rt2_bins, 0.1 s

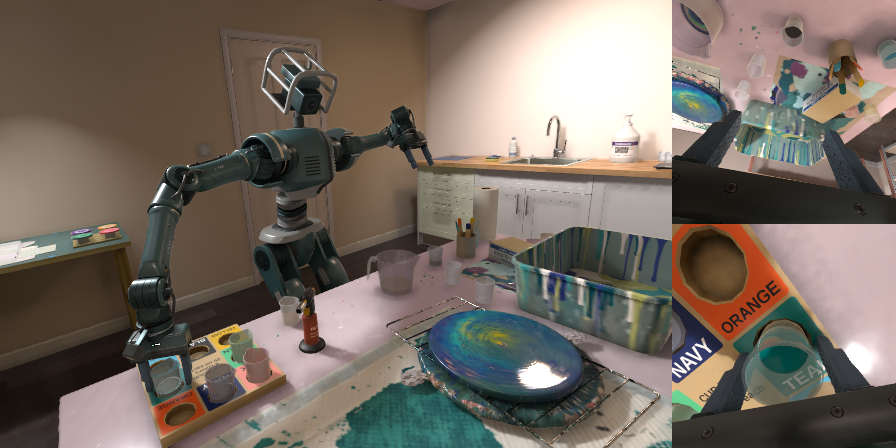R 232 -725 36, 0 0 -100, -68 -74 0, 68. L 408 246 389, 49 -13 -86, 26 97 0, 87. Base. Camera 925 -1009 539, -58 77 -26, 81 58 -7

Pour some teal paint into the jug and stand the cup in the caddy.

0 128 128 128 128 128 128 92 128 128 128 128 128 128 54 128 128 128
